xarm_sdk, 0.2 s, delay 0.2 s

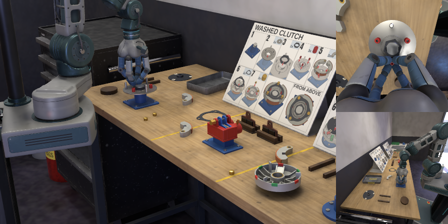R 358 259 79, 0 0 -100, -86 52 0, 8, tips 0 -13 157, 14 0 157, 0 14 157, -13 0 157. Base. Camera 26 -1599 654, 22 91 -35, 97 -25 -5
arm.set_servo_cartesian([358.4, 258.9, 78.6, -179.9, 0.1, -121.2])
arm.set_gripper_position(41)
arm.move_thumb(0.0, -13.2, 157.2)
arm.move_index(13.5, 0.0, 156.9)
arm.move_middle(0.0, 13.6, 156.9)
arm.move_ring(-13.1, 0.0, 156.8)
base.move(0.0, 0.0, 0.0)

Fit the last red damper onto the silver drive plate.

arm.set_servo_cartesian([358.8, 259.1, 77.6, -179.9, 0.2, -121.2])
arm.set_gripper_position(85)
arm.move_thumb(0.0, -17.9, 157.1)
arm.move_index(17.0, 0.0, 156.8)
arm.move_middle(0.0, 17.1, 156.9)
arm.move_ring(-16.6, 0.0, 156.7)
base.move(0.1, 0.0, 0.0)
